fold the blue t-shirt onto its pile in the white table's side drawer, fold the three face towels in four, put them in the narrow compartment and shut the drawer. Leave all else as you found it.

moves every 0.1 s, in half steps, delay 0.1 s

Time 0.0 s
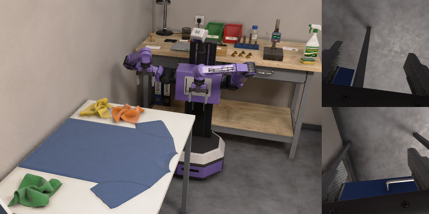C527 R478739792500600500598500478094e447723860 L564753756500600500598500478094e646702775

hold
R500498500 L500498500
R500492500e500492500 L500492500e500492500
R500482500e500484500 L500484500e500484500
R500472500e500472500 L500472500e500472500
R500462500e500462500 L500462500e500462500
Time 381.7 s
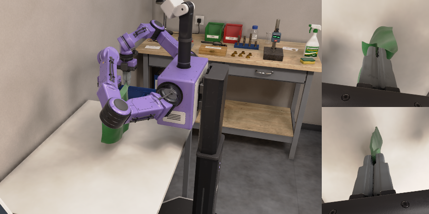C527 R460678657500600500596500473005e493629734 L445678601500600499404500527003e460649523

hold
hold
L499500502
hold
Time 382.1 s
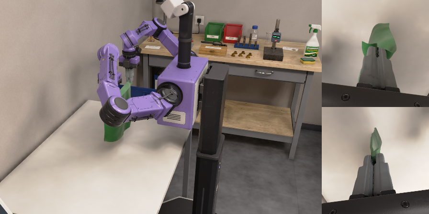C527 R462675657500600500595500470005e496625734 L445675601500600500405500531003e460647523

hold
hold
hold
hold
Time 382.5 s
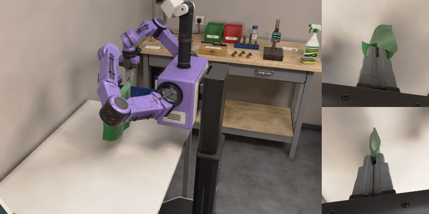C527 R462675657500600500595500470005e496625734 L445675602500600500405500531003e459647524

hold
hold
hold
hold
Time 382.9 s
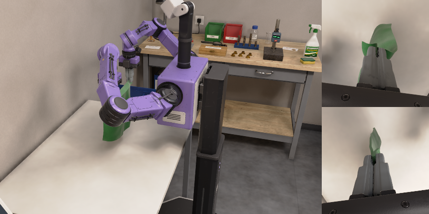C527 R462675657500600500595500470005e495625734 L445675602500600500405500531003e459647524

hold
hold
hold
hold
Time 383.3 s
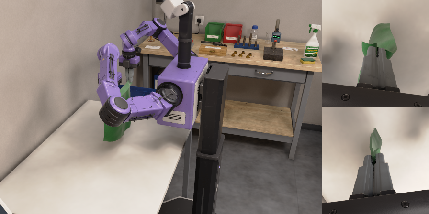C527 R462675657500600500595500470005e495625734 L445675602500600500405500531003e459647524

hold
hold
hold
hold
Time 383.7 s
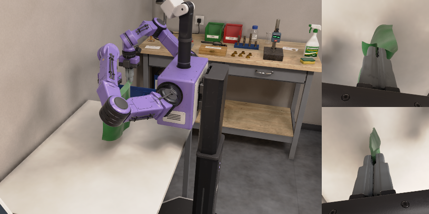C527 R462675657500600500595500470005e495625734 L445675602500600500405500531003e459647524

hold
hold
hold
hold
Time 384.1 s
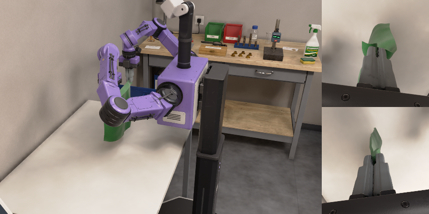C527 R462675657500600500595500470005e495625734 L445675602500600500405500531003e459647524

hold
hold
hold
hold
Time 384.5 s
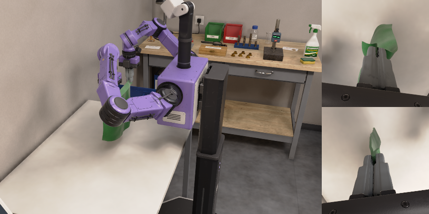C527 R462675657500600500595500470005e495625734 L445675602500600500405500531003e459647524

hold
hold
hold
hold
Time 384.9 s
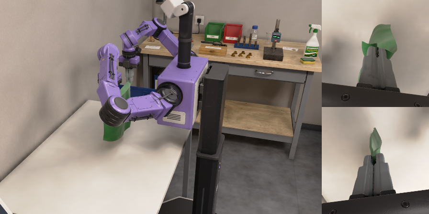C527 R462675657500600500595500470005e495625734 L445675602500600500405500531003e459647524

hold
hold
hold
hold
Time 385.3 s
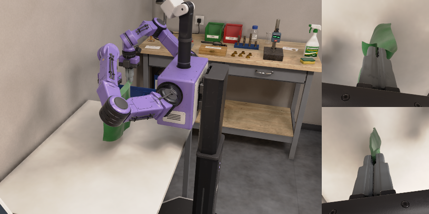C527 R462675657500600500595500470005e495625734 L445675602500600500405500531003e459647524

R498518499 L498518499e496516499
R496538501 L496538501
R496556501 L496556501
R491564503 L491564503
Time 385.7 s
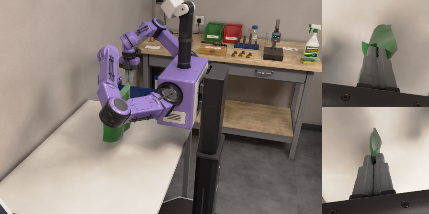C527 R462678657500600500595500470005e495626734 L445678602500600500405500531003e459649523

R479568508e478540510 L479568506
R467572513e474548509 L466572511
R455574518e472554508 L454574513
R446576519e475554507 L445576517
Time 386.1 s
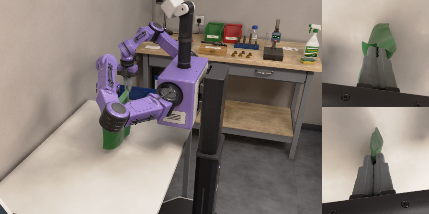C527 R458690658500600500595500470005e491634735 L441690603501600500405501531003e458654523

R444576519e475554505 L443576516
R444576519e478554504 L442576518
R439576521501500502500e479554502 L438576519501500504500
R430576525502500507500e479554500 L429574522502500507500
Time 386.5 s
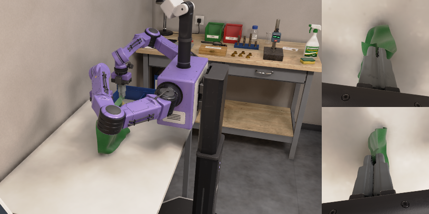C527 R449701661500600500595500470005e487642736 L432702606501600500405501531003e454658526

R423574527502502509500e480554498 L422574525503500509500
R419574528502500509500e480554496 L417574527503500511500
R419574528503500509500e479556492 L417574527505500512500
R419574528503500511500 L417574527505502512500
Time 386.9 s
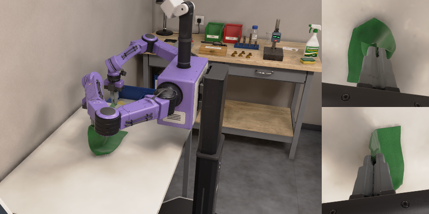C527 R438713665497600501595503470005e484650735 L420713609497600501405496530003e450662530

R419572528503500511500 L417572527505502512500
R419572528503500511500 L417572525503502511500
R421566526503500511500e489532488 L421566526503500511500e475534534
R424562525503500511500e483546480 L424562525503500511500
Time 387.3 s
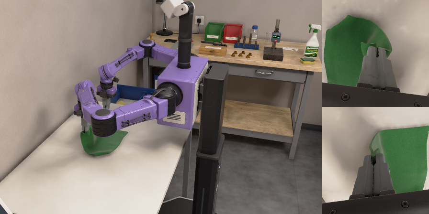C527 R425724669492600503595509470005e481658733 L408724613492600503405491531003e446666535

R426556524503500511500e485544481 L426556524505500512500
R428554524505500512500e485548481 L429554522505500512500
R428552524505500512500 L429552522505500512500
R430552523503500511500 L429552522505500512500
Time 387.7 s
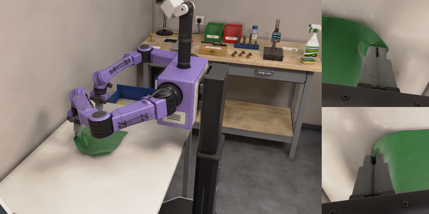C527 R414733673487599505594514470005e479664730 L397733617487599505406486530003e443671540

R430552525503500511500 L429552522503500511500
R430550523503500511500 L429550522503500511500
R433544522503500511500e488534471 L433544522503500511500e484526539
R437538521503500509500e488532469 L437538521503500511500e487526536
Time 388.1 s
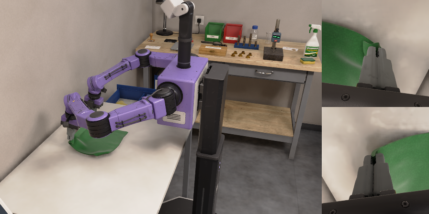C527 R405740676483598506594518470005e477668727 L387740620483598506406482530003e440674545

R442532518502500509500e488530469 L442532518503500509500
R444528519502502509500e490526470 L442528518503500509500
R445526517502502509500 L444526519
R447526517502500509500 L447526517502500507500
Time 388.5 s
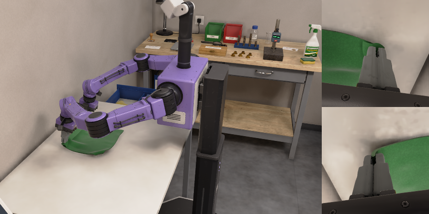C527 R395746679478597507593523470005e475674721 L378746623478597507407477530003e438678552

R461518513 L461518513502500507500
R477510508501500504500
hold
hold
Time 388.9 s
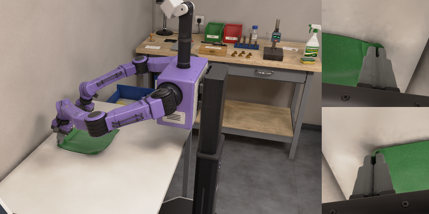C527 R390748680476597508592525470005e474676717 L373748625476597508408474530003e437679555

hold
hold
R500484500501500498500 L500484500499500498500
R504468499499500496500 L502468499497500495500
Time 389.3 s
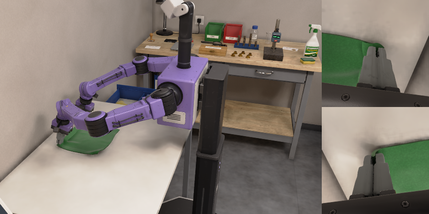C527 R390748680476597508592525470005e474676717 L373748625476597508408474530003e437679555

R507452498498500493500 L505454497498500493500
R511446497497500491500 L511448497497500491500
R523442492497500489500e502476513 L525442493497500489500e501478490
R539440487495500488500 L539438487495500488500e504476478
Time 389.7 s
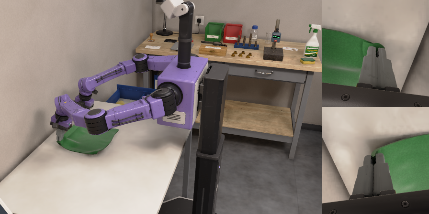C527 R392741680480598506593521470005e474672718 L374741624480598507407479530003e436676555

R553436483496500486500 L553436483495500488500e507474471
R562436481496500486500 L561438479495500488500e511474464
R571448478496500486500 L571446478496500486500
R578460475496500486500 L579460474496500486500
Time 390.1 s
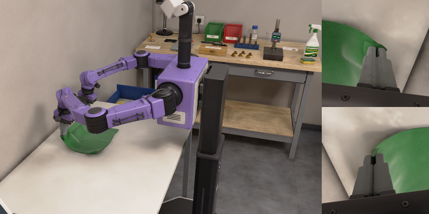C527 R400731677486599504594515470005e476667723 L382731622485599505406485530003e438672550

R586474471496500486500 L586472471496500486500
R588482472496500486500e516478532 L588482470496500486500
R583498473498500487500e515492527 L581498472496500486500
R574516476497500489500 L572516476496500486500
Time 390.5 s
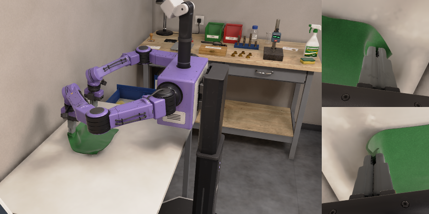C527 R413728673492600502595508469005e478663729 L395728617491600503405491530003e441669543

R565530480497500489500 L565532480495500488500
R560540480497500489500 L560540480495500488500
R558540482497500491500 L560542480497500491500
R558542482497500491500 L558540480497500491500e515516479
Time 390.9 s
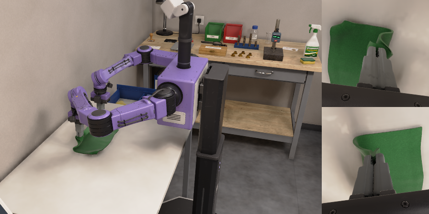C527 R422733670497600501595503469005e479664731 L404733614497600501405497531003e443670539

R555544483 L556544481
R549548483e506528508 L549548483
R546552487 L544552486
R541552487 L541552487e516520482
